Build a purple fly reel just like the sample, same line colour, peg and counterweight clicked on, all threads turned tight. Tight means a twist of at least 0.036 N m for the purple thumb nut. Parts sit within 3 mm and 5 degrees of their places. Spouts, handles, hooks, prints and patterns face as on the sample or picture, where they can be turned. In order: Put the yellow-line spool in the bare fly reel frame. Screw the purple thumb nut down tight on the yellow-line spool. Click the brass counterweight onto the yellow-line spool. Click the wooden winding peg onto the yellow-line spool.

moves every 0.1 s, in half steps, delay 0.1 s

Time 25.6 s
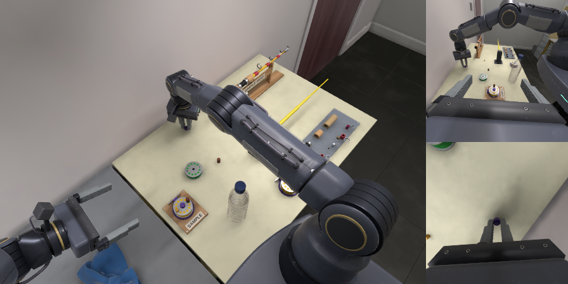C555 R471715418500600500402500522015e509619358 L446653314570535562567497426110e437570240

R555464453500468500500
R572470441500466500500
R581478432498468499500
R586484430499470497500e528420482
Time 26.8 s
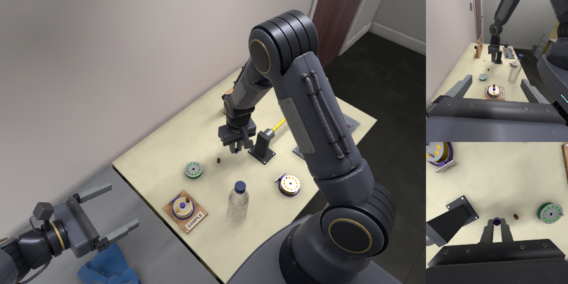C555 R521704380499600500409500458015e534573351 L446653314570535562567497426110e437570240

R593496438499472497500
R593496440500472500500
R592498442500472500500
R595500443500470500500
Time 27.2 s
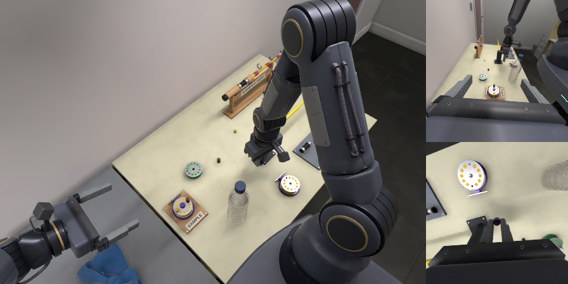C555 R540704367500600500420500440015e548568352 L446653314570535562567497426110e437571241

R591506448498466499500
R580512454498464499500
R554518470500470500500
R527520484500480500500
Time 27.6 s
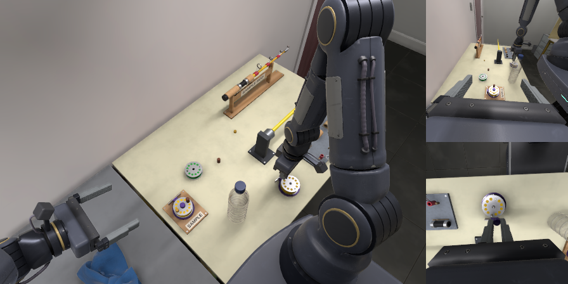C555 R558706357500600500438500422015e560569356 L447653314570535562567497426110e437571241

R512518493501490498500
R504514497501496498500
R500508500
R500504500
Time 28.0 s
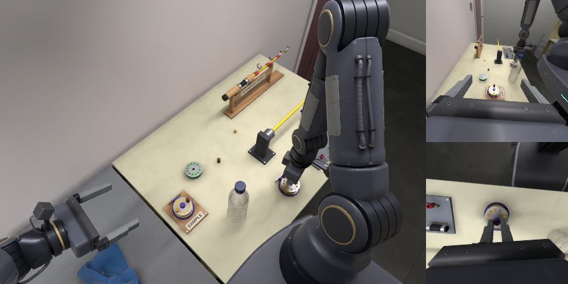C555 R560709356501600500444500417015e558573359 L446653314570535562567497426110e437571241

hold
hold
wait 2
R502500501
R502502501
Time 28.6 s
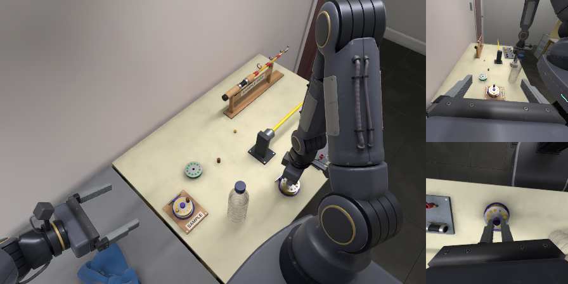C555 R560710356501600500444500417015e558573360 L446653314570535562567497426110e437571241

R501506498
R501506498
R501506498
R501508498
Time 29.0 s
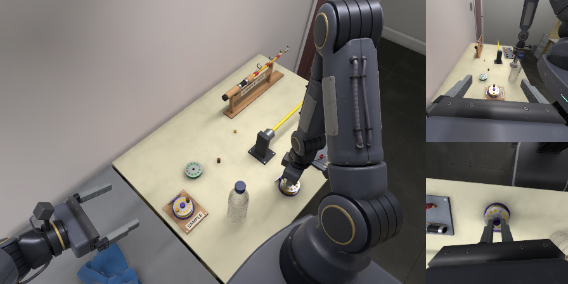C555 R560711356501600500444500417015e558574361 L446653314570535562567497426110e437571241

R501508498
R501506498
hold
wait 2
R503504499500508500500
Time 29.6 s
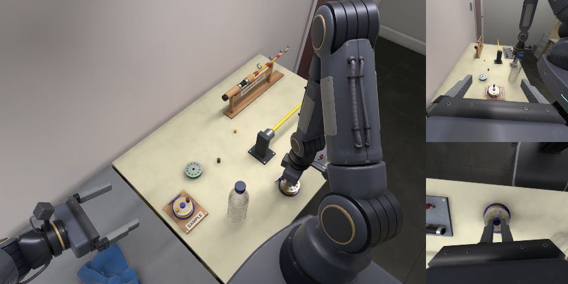C555 R560712356501600500444500417015e558576362 L446653314570535562567497426110e437571241

R502504501500544500500
R504504502500582500500
R504504502502602501500
R504504500502606501500
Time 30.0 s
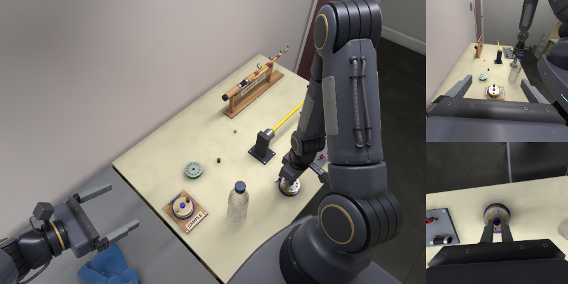C555 R560712356500600499416500446015e560576362 L446653314570535562567497426110e437571241

R504504500500608500500
R504504500500606500500
R505504498500606500500
R505504498500606500500
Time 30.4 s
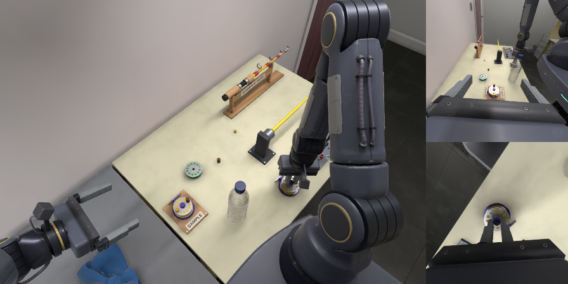C555 R561712356500600500402500521015e563576362 L446653314570535562567497426110e437571241

R504504497500606500500
R504504497501606498500
R504504497500606500500
R504504495500608500500
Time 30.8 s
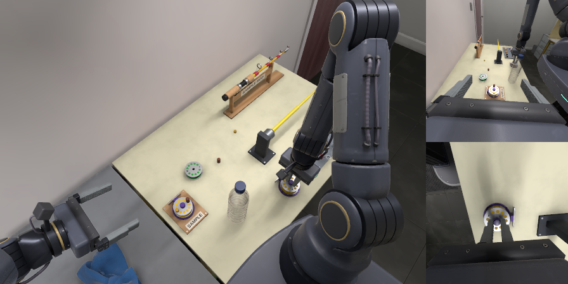C555 R561712356500600500444500583015e568576362 L446653314570535562567497426110e437571241

R503504495500608500500
R503504495500606500500
R500504496500604500500
R500504496498608499500
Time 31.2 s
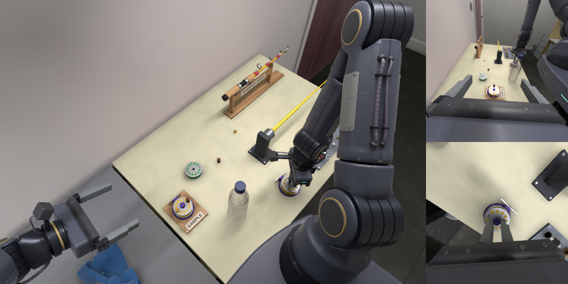C555 R562712355500600500518500598015e575577363 L446653314570535562567497426110e437571241

R500504496500608500500
R500504496500606500500
R499504497500606500500
R497504496500608500500
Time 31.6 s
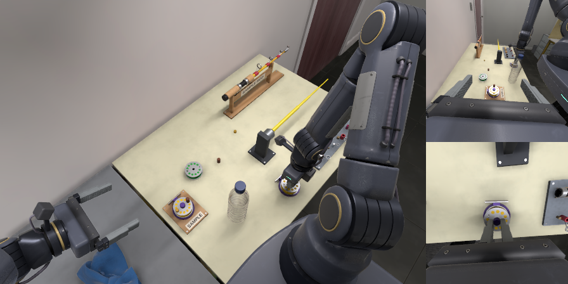C555 R561712355500600500583500556015e585579362 L446653314570535562567497426110e437571241

R497504496500604500500
R496504498500606500500
R498504499500608500500e539524501
R498504499500608500500
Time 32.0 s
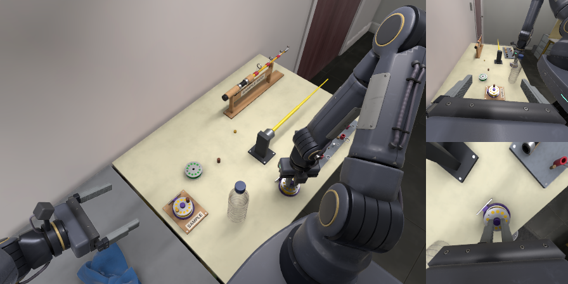C555 R561712355500600500598500482015e592583362 L446653314570535562567497426110e437571241

R498504499500608500500
R497504501500604500500
R500502500500580500500
R500500500500548500510
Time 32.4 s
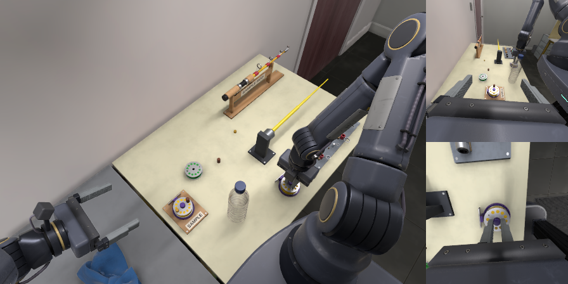C555 R560712355500600500560500420015e597585362 L447653314570535562567497426110e437571241

R501498498500510500500
R501498498500474500500
R502498496500434500500e488492501
R502498496500404500500
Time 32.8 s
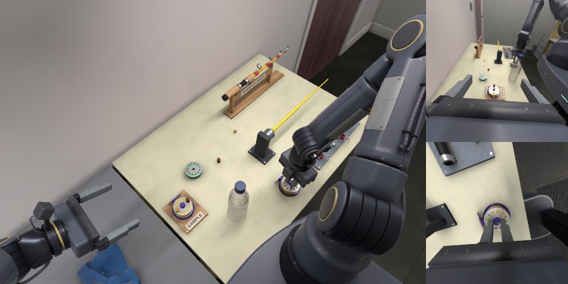C555 R560712355500600500562500422025e597585361 L447653314570535562567497426110e437571241

R504498497500392500500
R504498497500388500500
R504498497500386500500e473486501
R503498499500388500500
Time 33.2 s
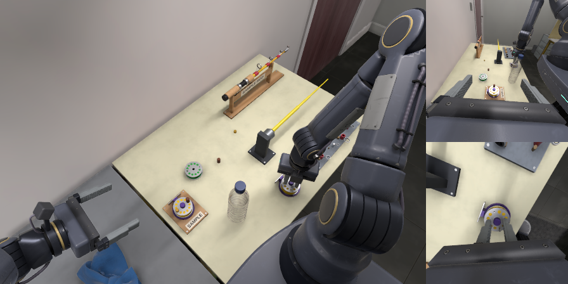C555 R561712354500600500599500490025e591581362 L446653314570535562567497426110e437571240

R504498500500386500500
R504498500500386500500
R504500500500386500500
R502500501500388500500
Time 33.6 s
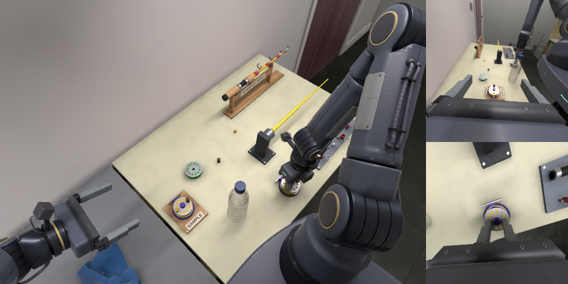C555 R562712355500600500574500567025e583578362 L447653314570535562567497426110e437571240

R502500501500386500500
R502498501500386500500
R502498501500388500500
R501500503500390500500
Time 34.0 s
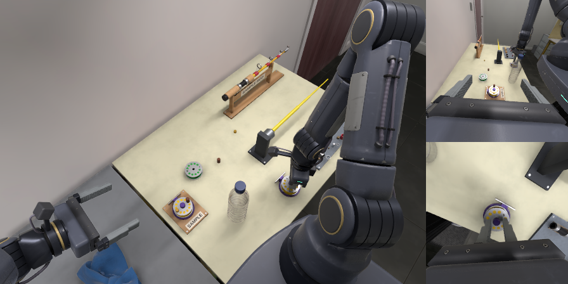C555 R562712355500600500499500600025e573576362 L446653314570535562567497426110e437571240

R499500502498388499500
R499500502498388499500
R498500499500388500500
R498500499500388500500
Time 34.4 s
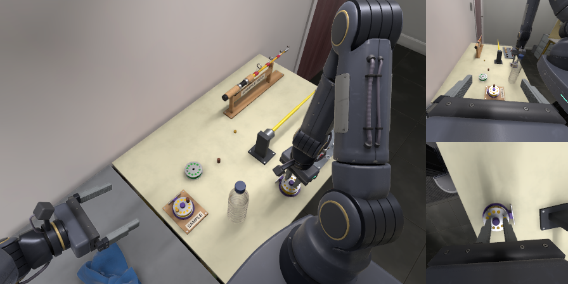C555 R561712356500600500425501567025e565576362 L446653314570535562567497426110e437571240

R500498500500390500500
R498498499500386500500
R498500499500388500500
R496500498500390500500
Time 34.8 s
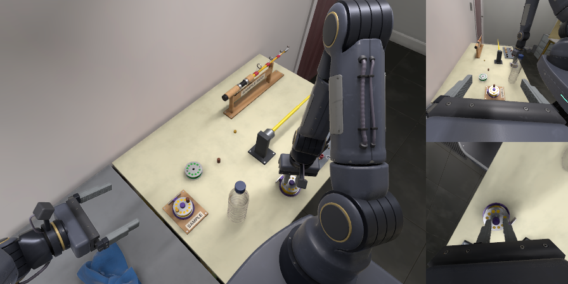C555 R561712356500600500401500489025e561575362 L446653314570535562567497426110e437571240

R497498496500390500500
R497498496500390500500
R500500496500388500500
R500500496500394500500
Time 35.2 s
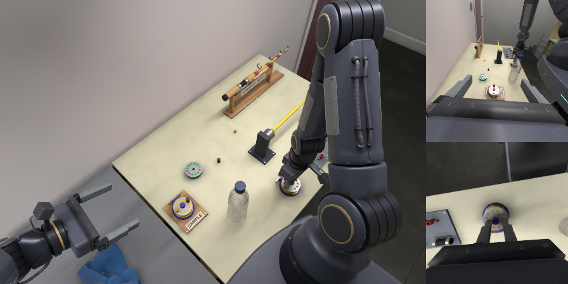C555 R560712356500600500441500419025e558575361 L446653314570535562567497426110e437571240

R499498497500436500500
R501498498500478500500
hold
R501500498
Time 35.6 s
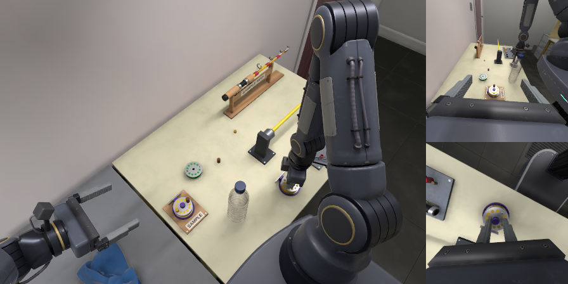C555 R560712356500600500477500403025e557575361 L446653314570535562567497426110e437571240

R501500498500502500482
hold
hold
hold
hold
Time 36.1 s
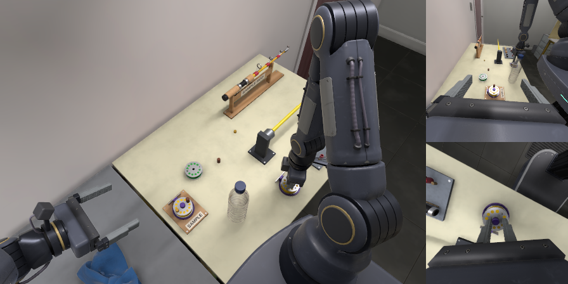C555 R560712355500600500477500403016e557576361 L446653314570535562567497426110e437571240

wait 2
R500502500
R500504500500508500500
R500504500500546500500
R501506503502586501500
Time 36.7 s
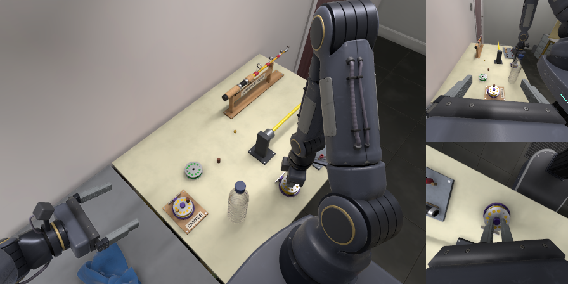C555 R560712356501600500471500404015e557576361 L446653314570535562567497426110e437571240

R501506503502608501500
R504506502500612500500
R504506502500614500500
R504506502502614501500
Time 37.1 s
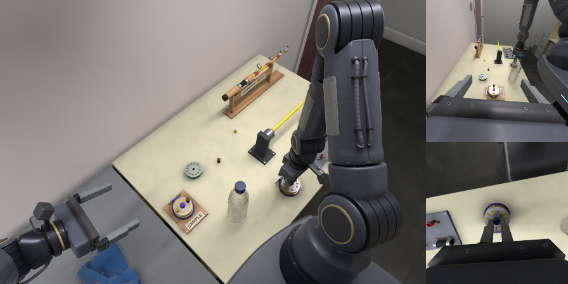C555 R561712356501600499412500452015e561575362 L446653314570535562567497426110e437571241

R504506500502616501500
R504506500500616500500
R504506497500614500500
R504506497500614500500e530508507
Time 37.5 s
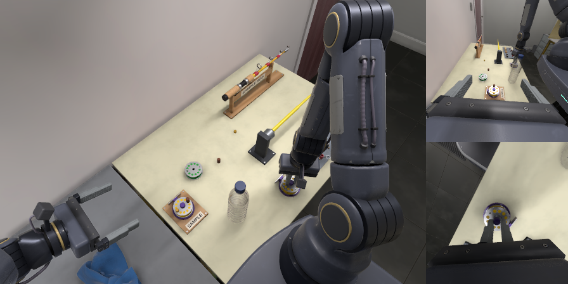C555 R561712356500600499406500534015e564576362 L446653314570535562567497426110e437571241

R504506497500612500500
R502506496500614500500
R502506496500612500500
R502506496500614500500
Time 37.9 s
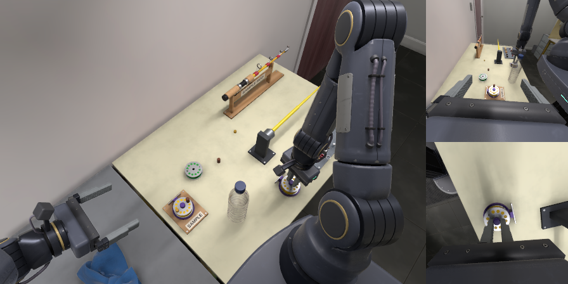C555 R562712356500600500461500592015e572576362 L446653314570535562567497426110e437571241

R500506496500614500500
R500506496500616500500
R500506496500614500500
R500506496500614500500
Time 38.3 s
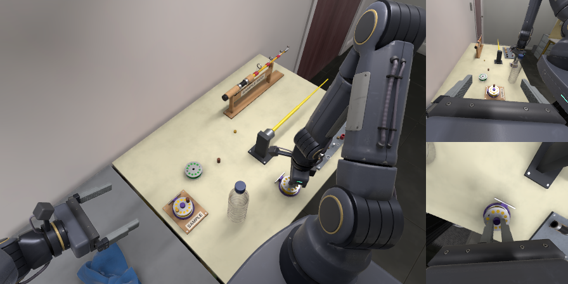C555 R562712355500600500542500591015e582578362 L446653314570535562567497426110e437571241

R497506496500612500500
R497506496500614500500
R496506498500612500500
R496506498500614500500e540526504
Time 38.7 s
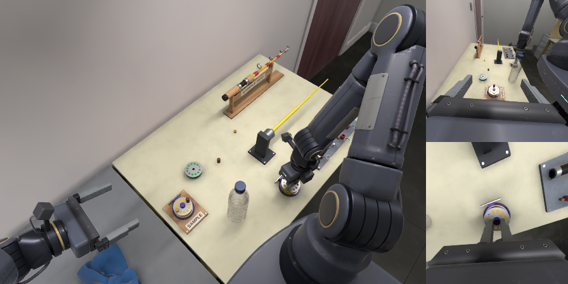C555 R561712354500600500595500530015e591582362 L446653314570535562567497426110e437571241

R496506498500614500500
R498506499499614502500
R497506501499616502500
R497506501500610500500e530526503
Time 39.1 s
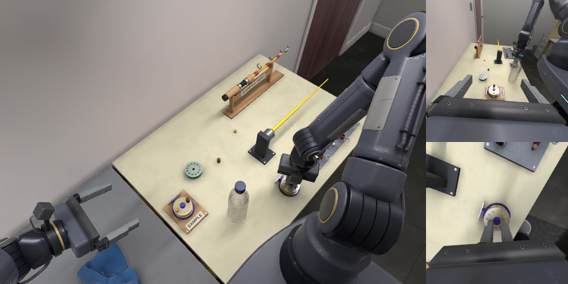C555 R561712354500600500586500449015e598585361 L446653314570535562567497426110e437571241

R499504502500582500500
R500502500500552500511
R501500498500512500500
R501498498500476500500
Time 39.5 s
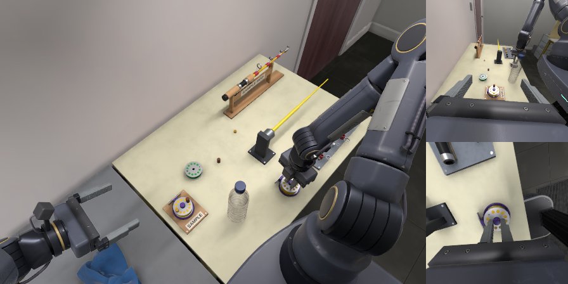C555 R560712355500600500551500414015e601587361 L447653314570535562567497426110e437571241

R504498497500434500500
R504498497500402500500e481488502
R504498497499388502500
R504500497499390502500
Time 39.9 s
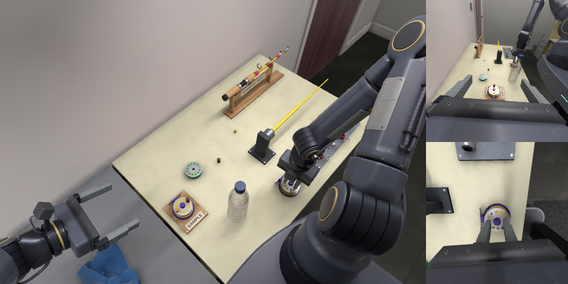C555 R561712355500600500588500453026e597584361 L446653314570535562567497426110e437571241

R505500498500390500500
R504498500500386500500e472488502
R503498499500386500500
R503500499500386500500
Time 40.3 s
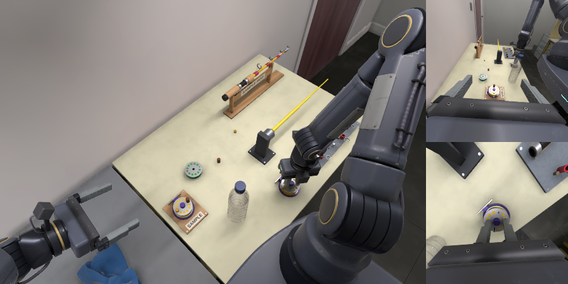C555 R561712355500600499595500533026e591581362 L446653314570535562567497426110e437571241

R503500499500386500500
R504498502500386500500
R504498502500390500500
R501498503500388500500
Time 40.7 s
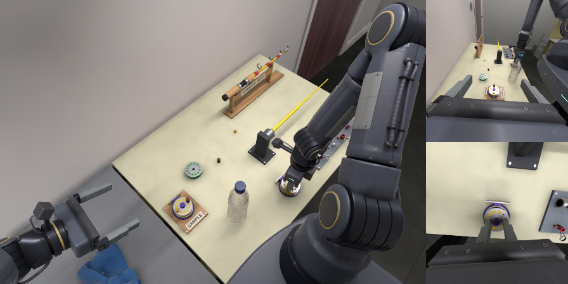C555 R562712355500600500539500592026e582578362 L446653314570535562567497426110e437571241

R499500502499388502500
R500500500499388502500
R500500500500388500500
R500498500500386500500
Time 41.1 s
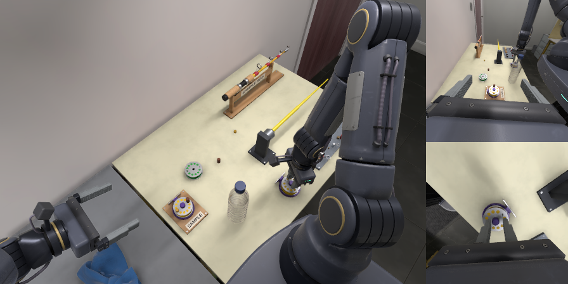C555 R562712356500600500458500591026e571576362 L446653314570535562567497426110e437571241

R499498502500388500500
R498500499500388500500
R498500499500386500500
R498500499500388500500
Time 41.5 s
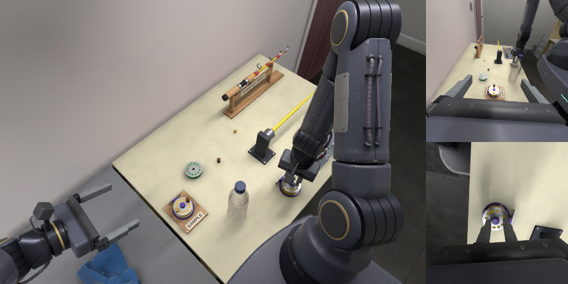C555 R561712356500600500404500529026e565576362 L446653314570535562567497426110e437571241

R498500499500390500500
R496500498500388500500
R497498496500390500500
R497498496500386500500
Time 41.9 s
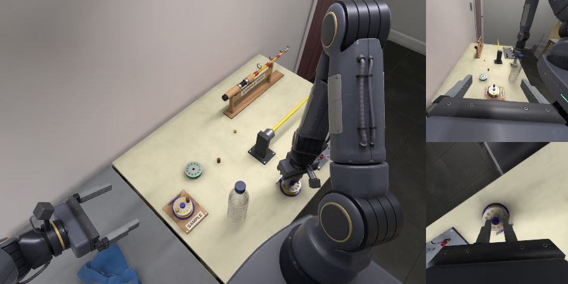C555 R560712356500600500414500449026e561576362 L446653314570535562567497426110e437571241

R500498496500386500500
R500500496500396500500
R500500496500434500500
hold
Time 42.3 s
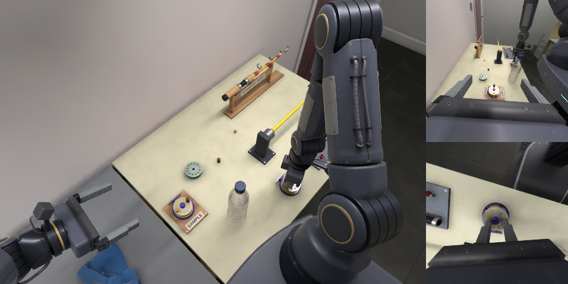C555 R560712355501600500474500403026e558576362 L446653314570535562567497426110e437571241

R500498500500498500500
hold
hold
R501500498502500501481
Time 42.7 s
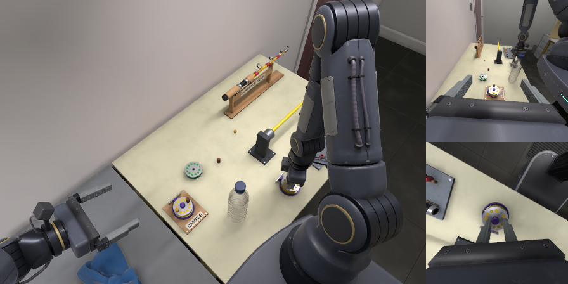C555 R560712355501600500478500402026e558576362 L446653314570535562567497426110e437571241

hold
hold
hold
hold
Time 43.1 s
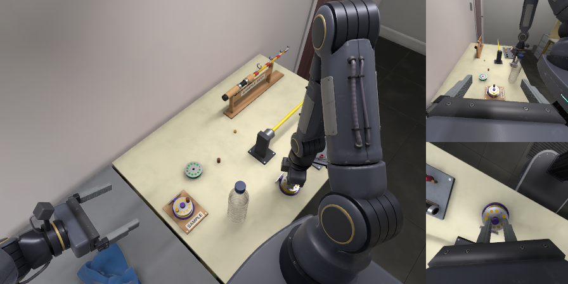C555 R560712355500600500479500402016e558576362 L446653314570535562567497426110e437571241

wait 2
R503502499
R503506499500504500500
R503506499500520500500
R502508501500540500500
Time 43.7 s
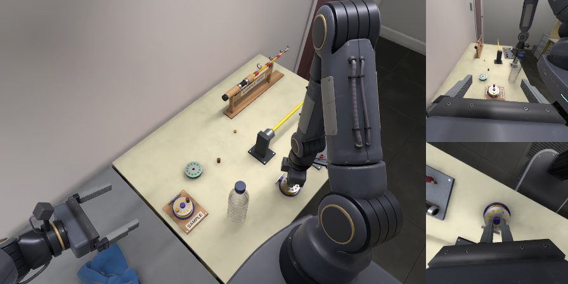C555 R560712356500600500473500404015e558576362 L446653314570535562567497426110e437570241

R504508502500570500500
R504508502500594500500
R504508502499602502500
R504508500499606502500
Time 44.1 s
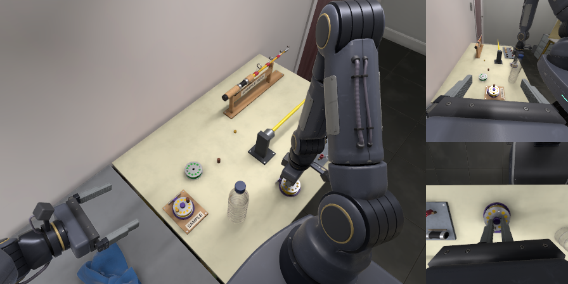C555 R561712356500600500422500437015e561576362 L446653314570535562567497426110e437571241

R504508500500604500500
R504508500500606500500
R505508498500608500500
R505508498500606500500e530510507
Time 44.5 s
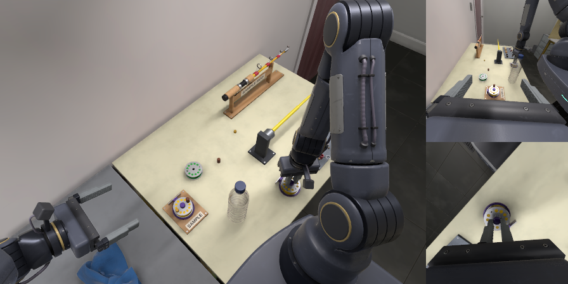C555 R561712356500600500400500509015e564576362 L446653314570535562567497426110e437571241

R505508498500606500500
R504508497500606500500
R504508495500606500500
R503508495500606500500
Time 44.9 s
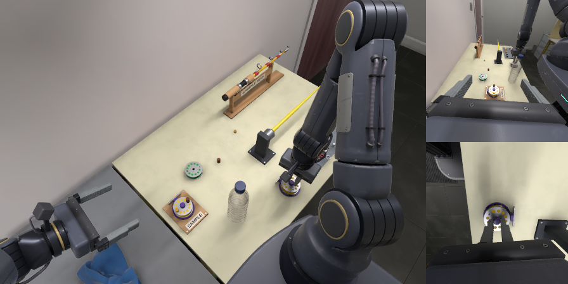C555 R562712356500600500435500576015e571576362 L446653314570535562567497426110e437571241

R503508495500606500500
R503508495500608500500
R500508496500608500500
R500508496500606500500
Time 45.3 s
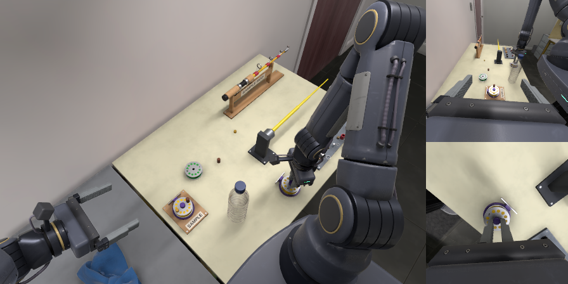C555 R562712355500600500507500600015e581578362 L446653314570535562567497426110e437571241

R500508496500604500500
R500508496500600500500
R499508497500576500500e538524505
R499508497500550500500
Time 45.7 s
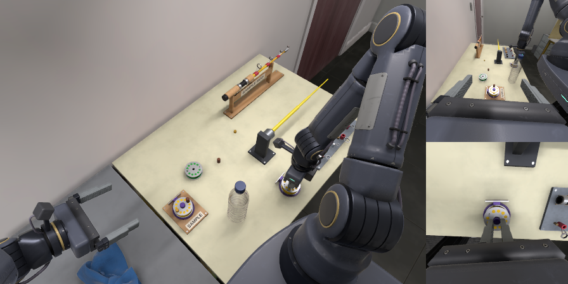C555 R562712354500600500568500573015e589581362 L446653314570535562567497426110e437571241

R501508498500538500500
R500508500500536500500
R500508500500536500500
R500508500500536500500
